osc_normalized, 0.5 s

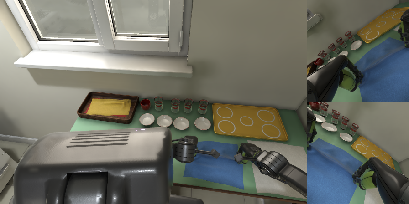R 415 -348 36, 1 13 -99, 100 5 2, 0, tips 14 38 124, 24 47 125, 6 61 125, -10 40 65, -22 39 59. L 416 -151 39, 2 -12 -99, -100 4 -2, 0, tips 14 -36 122, 22 -40 122, 7 -48 123, -10 -43 56, -22 -42 51. Base. Camera -32 -86 819, 68 16 -71, 18 -98 -5

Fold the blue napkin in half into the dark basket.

[0.002, 0.001, 0.019, 0.000, 0.000, 0.000, 1.00, -0.003, 0.019, 0.003, 0.001, 0.023, 0.000, 0.000, -0.058, -0.001, 0.000, 0.000, 0.000, 0.000, 0.000, 0.000, -0.001, -0.006, 0.021, 0.000, 0.000, 0.000, 1.00, 0.000, 0.000, 0.000, 0.000, 0.000, 0.000, 0.000, 0.000, 0.000, 0.000, 0.000, 0.000, 0.000, 0.000, 0.000, 0.000, 0.000, 0.000]
